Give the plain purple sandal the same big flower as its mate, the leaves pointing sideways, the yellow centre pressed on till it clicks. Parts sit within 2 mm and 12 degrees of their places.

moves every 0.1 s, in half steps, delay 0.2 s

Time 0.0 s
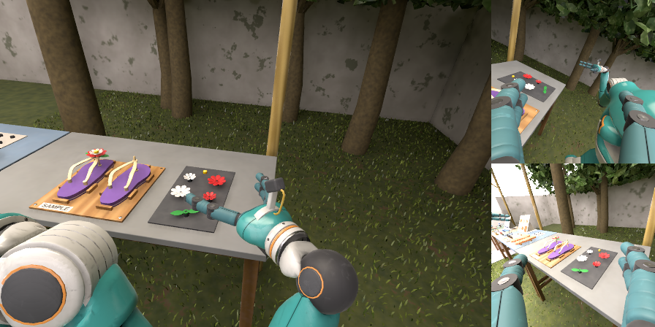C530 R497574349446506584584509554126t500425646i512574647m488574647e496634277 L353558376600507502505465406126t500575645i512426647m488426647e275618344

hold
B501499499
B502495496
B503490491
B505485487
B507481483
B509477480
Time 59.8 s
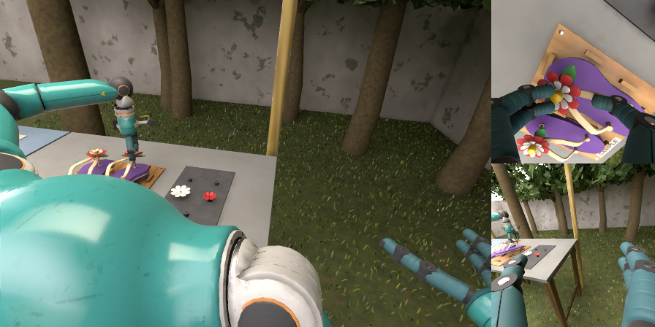C530 R576574320480506598598509519126t500425646i512574647m488574647e548634254 L409618453500600501532500405046t500532630i512469631m488469631e353561404

L505510490
L503510492
L503508494m500488504
L501506499m500489503
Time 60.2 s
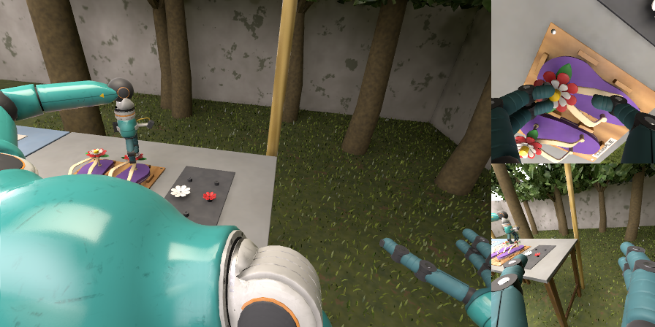C530 R576574320480506598598509519126t500425646i512574647m488574647e548634254 L411619450500600500532500405047t500532630i512469631m488467633e352561403

Lm500491502
Lm500493502
hold
Lm500495502
L501506501m500495501
L501506501500494500500m500496501
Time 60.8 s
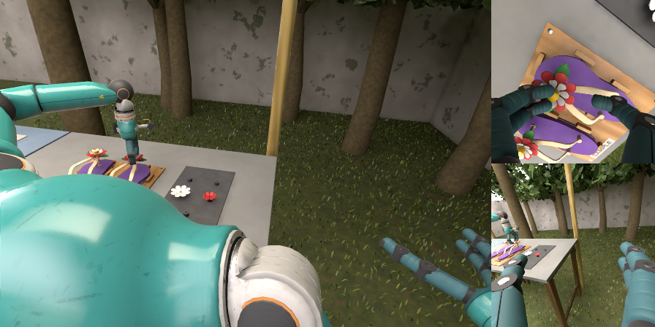C530 R576574320480506598598509519126t500425646i512574647m488574647e548634254 L411619449500600500532500405048t500532630i512469631m488465633e352561403

L503504503500488500500m500497501
L503504506499480499500m500498501
L503502509499470499500m500499501
L503502509500460500500m500499501
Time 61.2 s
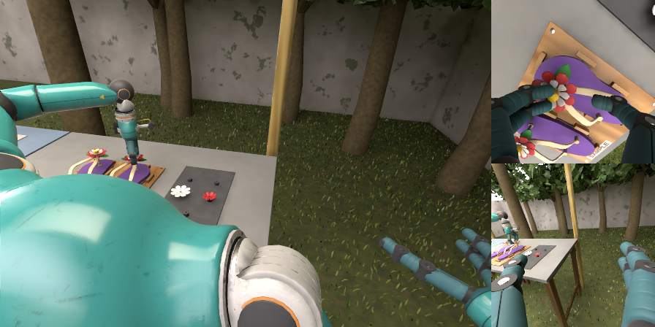C530 R576574320480506598598509519126t500425646i512574647m488574647e548634254 L411619450500600500541500409047t500532630i512469631m488466632e352561403

L501502510500454500500m500499501
L504500510499450499500m500502499e508494506
L505498509500448500500m500503498
L505498509500446500500m500503499
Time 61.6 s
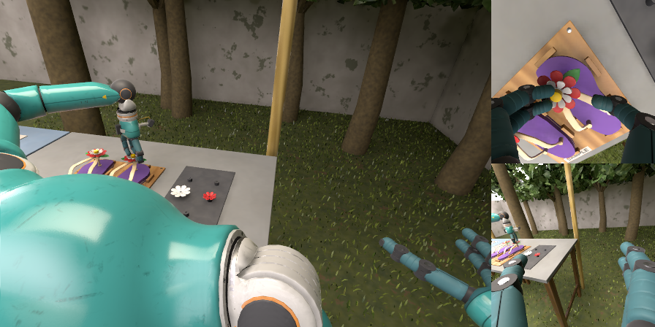C530 R576574320480506598598509519126t500425646i512574647m488574647e548634254 L412620452500600500569500427047t500532630i512469631m488466632e354561404

L503500509500444500500m500502499
L501502510500444500500
L501500510500448500500
L500500508500452500500
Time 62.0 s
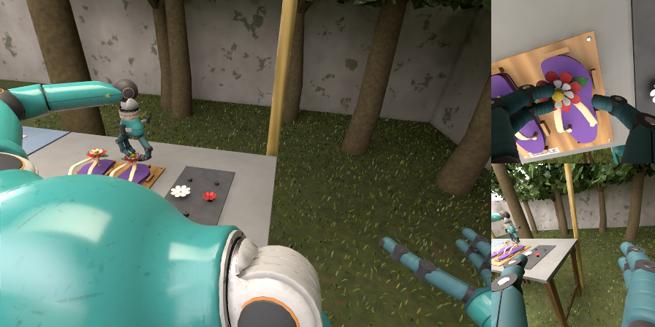C530 R576574320480506598598509519126t500425646i512574647m488574647e548634254 L412620454500600500593500462046t500532630i512469631m488469631e355561405

L498500507500456500500
L497500506500462500500
L498500504500468500500
L499500501500478500500
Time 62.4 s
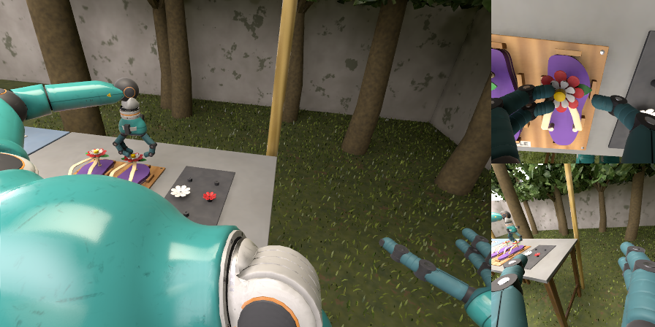C530 R576574320480506598598509519126t500425646i512574647m488574647e548634254 L412619456500600500600500495046t500532630i512469631m488469631e356562406

L499500501500488500500
hold
hold
L500494500
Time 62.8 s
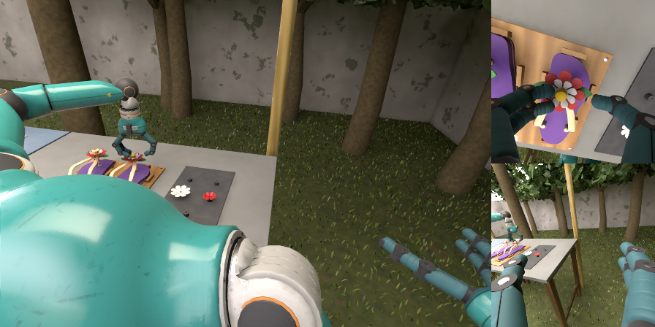C530 R576574320480506598598509519126t500425646i512574647m488574647e548634254 L412619456500600500600500506046t500532630i512469631m488469631e356562406

L501482499
L502466496
L499450487501500499500
L496432466514500498500
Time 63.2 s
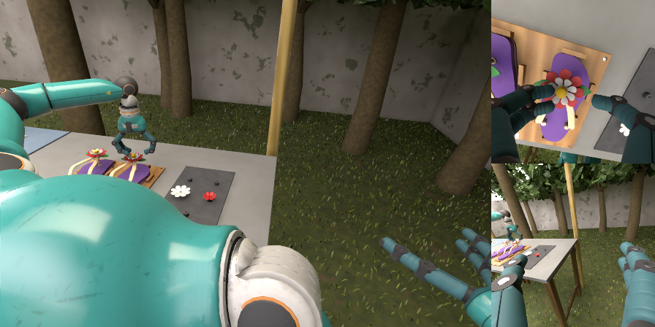C530 R576574320480506598598509519126t500425646i512574647m488574647e548634254 L412617456500600500600500506046t500532630i512469631m488469631e356561406

L494422443526500498500e448456450
L493428436530500497500e446454441
L495444442530500497500e451468444
L496460457524500497500
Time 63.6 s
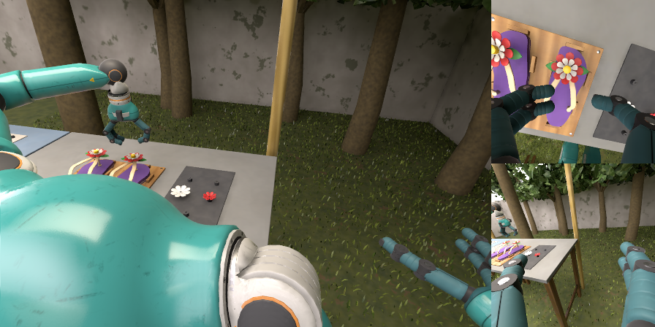C530 R576574320480506598598509519126t500425646i512574647m488574647e548634254 L411600446502599517600497506046t500532630i512469631m488469631e347552396

L497472470516500499500
L498482483507500499500
L499488493504500499500
L500494497
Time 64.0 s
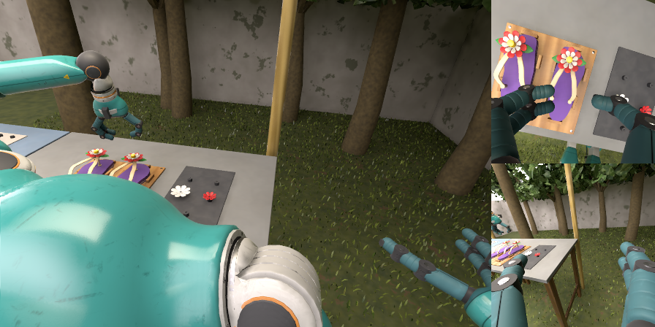C530 R576574320480506598598509519126t500425646i512574647m488574647e548634254 L410593439503595531600495506046t500532630i512469631m488469631e341549389

hold
hold
hold
hold
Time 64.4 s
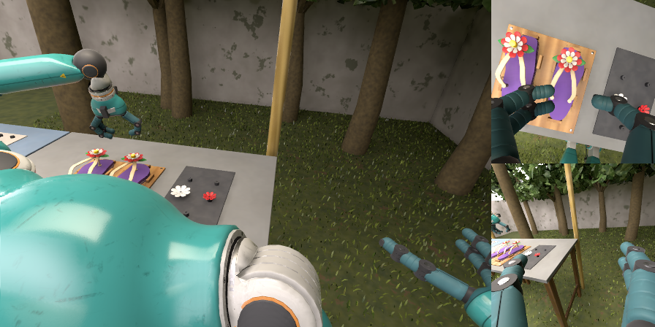C530 R576574320480506598598509519126t500425646i512574647m488574647e548634254 L410592438503595531600495505046t500532630i512469631m488469631e341549389

hold
hold
hold
hold
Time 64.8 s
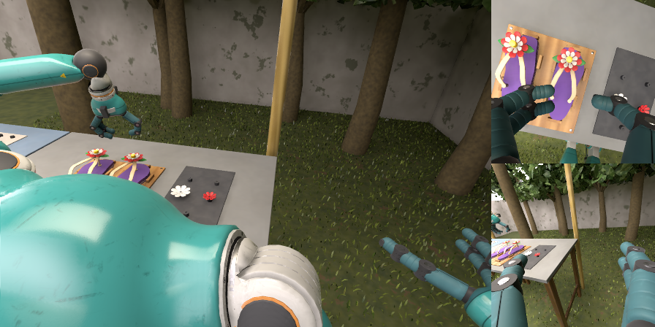C530 R576574320480506598598509519126t500425646i512574647m488574647e548634254 L410592438503595531600495505046t500532630i512469631m488469631e341549389

hold
hold
hold
hold
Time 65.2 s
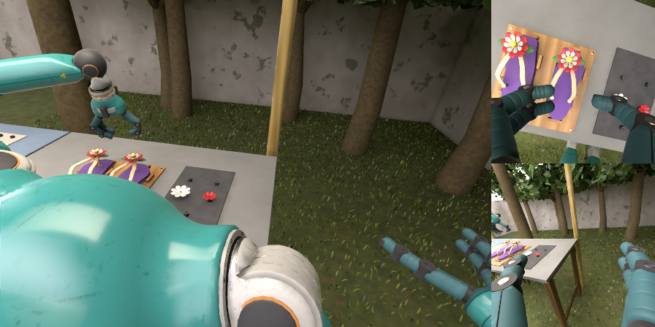C530 R576574320480506598598509519126t500425646i512574647m488574647e548634254 L410592439503595531600495505046t500532630i512469631m488469631e341549389

done
